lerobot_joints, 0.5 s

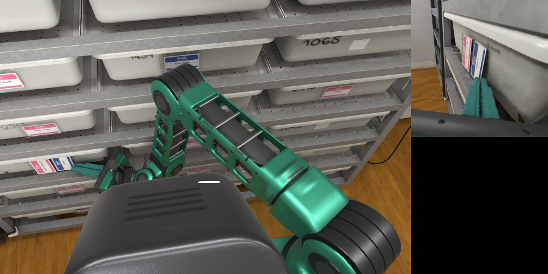R joints -31 84 4 94 -55 -56 117, 768 514 16, 46 84 -28, 88 -48 0, 3. Camera 104 233 1054, 57 -12 -81, -18 -98 3
{"j1.pos": -30.7, "j2.pos": 84.2, "j3.pos": 3.8, "j4.pos": 94.2, "j5.pos": -54.9, "j6.pos": -55.8, "j7.pos": 116.9, "grip.pos": 2}

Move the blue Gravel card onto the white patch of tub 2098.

{"j1.pos": -31.5, "j2.pos": 84.0, "j3.pos": 3.3, "j4.pos": 95.0, "j5.pos": -55.3, "j6.pos": -57.0, "j7.pos": 117.1, "grip.pos": 0}
